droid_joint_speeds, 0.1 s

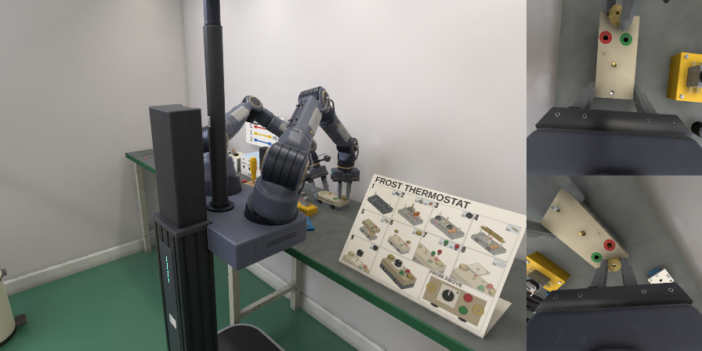R joints -35 76 -37 66 22 52 -45, 578 -22 58, 1 0 -100, 79 -61 0, 24. L joints 20 69 30 75 -32 44 -73, 572 95 36, 1 -44 -90, -100 -1 0, 66. Torso joints 583. Base. Camera -572 -877 612, 60 73 -31, 77 -64 0

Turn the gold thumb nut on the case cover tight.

[-0.13, 0.11, -0.31, 0.00, 0.41, 0.08, 1.72, 0.84, 0.00, 0.00, 0.00, 0.00, 0.00, 0.00, 0.00, 0.45, 0.000, 0.000, 0.000, 0.00]
